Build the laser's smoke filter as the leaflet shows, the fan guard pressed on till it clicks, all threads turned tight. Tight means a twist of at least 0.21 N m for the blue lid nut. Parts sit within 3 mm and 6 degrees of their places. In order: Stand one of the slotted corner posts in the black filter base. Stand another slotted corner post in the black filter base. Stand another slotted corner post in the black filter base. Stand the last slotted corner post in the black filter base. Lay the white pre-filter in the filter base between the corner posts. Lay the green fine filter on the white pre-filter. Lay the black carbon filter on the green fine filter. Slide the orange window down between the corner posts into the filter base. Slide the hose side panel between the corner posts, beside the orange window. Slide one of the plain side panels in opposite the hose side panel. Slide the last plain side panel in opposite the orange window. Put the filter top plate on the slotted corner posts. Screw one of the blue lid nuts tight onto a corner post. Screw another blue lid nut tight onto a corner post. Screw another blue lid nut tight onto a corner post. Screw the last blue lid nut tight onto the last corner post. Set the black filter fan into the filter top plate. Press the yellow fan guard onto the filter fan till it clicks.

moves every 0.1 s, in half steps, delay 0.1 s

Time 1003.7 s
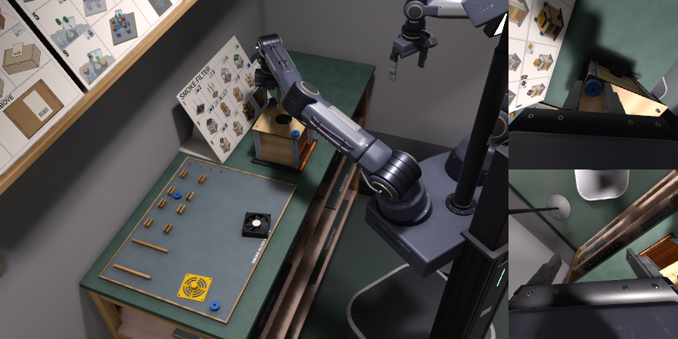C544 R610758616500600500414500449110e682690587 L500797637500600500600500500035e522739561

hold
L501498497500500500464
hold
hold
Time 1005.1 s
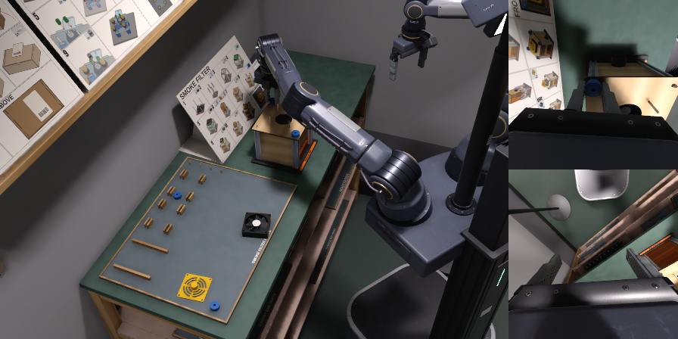C544 R610758616500600500414500449110e682690587 L500797637500600500576500435027e521740561

L502498499500614500500
L501498497500614500500e496512500
L503498496500614500500
L503498496500614500500
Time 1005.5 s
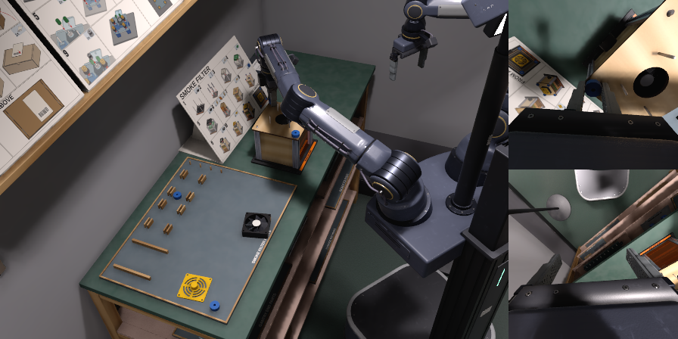C544 R610759616500600500414500449110e682690587 L500797637500600500505500400027e520742561

L503498496500616500500
L503498496500614500500e496512505
L503498496500614500500
L503498496498614501500
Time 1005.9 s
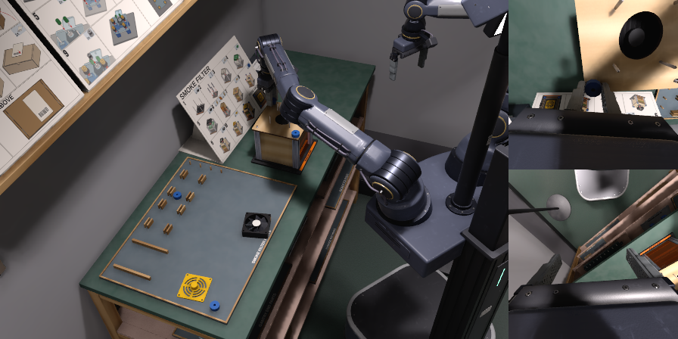C544 R610758616500600500414500449110e682690587 L500797637500600500430500428027e519743561

L503498496498616501500
L503498496500614500500e496512502
L502498495498614501500
L502498495498616501500
